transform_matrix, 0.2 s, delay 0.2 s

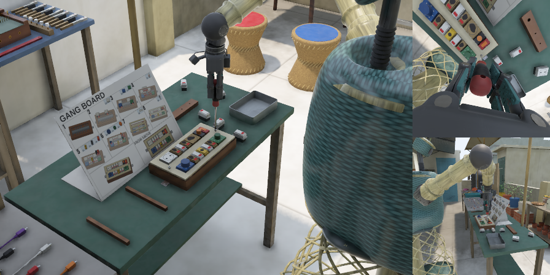R 585 -183 1017, 0 0 -100, 42 -91 0, 30. Base. Camera -111 1146 1905, 39 -71 -59, -88 -47 -2
matrix: 0.907 0.421 0.001 0.585 0.421 -0.907 0.003 -0.183 0.002 -0.002 -1.000 1.017; gripper: 0.030
base: 0.000 0.000 0.000

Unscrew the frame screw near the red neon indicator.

matrix: 0.981 0.192 -0.039 0.631 0.194 -0.979 0.056 -0.201 -0.028 -0.063 -0.998 1.036; gripper: 0.000
